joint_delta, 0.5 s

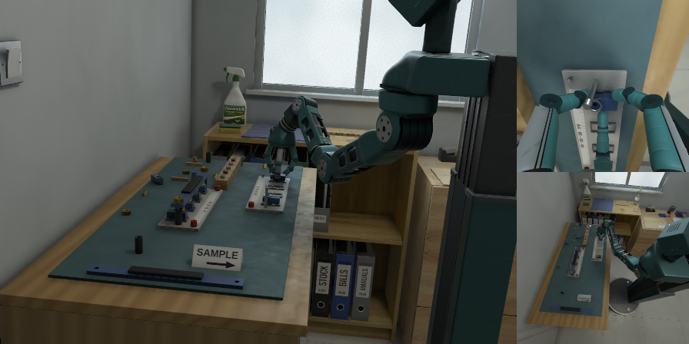R joints 62 53 75 22 -92 157, 401 -490 901, 5 1 -100, -87 50 -4, 36, tips 0 -25 152, 21 12 151, -25 15 153. Torso joints 534. Base. Camera 269 1308 1409, 11 -96 -27, -99 -12 5

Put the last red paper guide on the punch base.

R493559514556430457505t500497500i503502500m500500500 B500500500
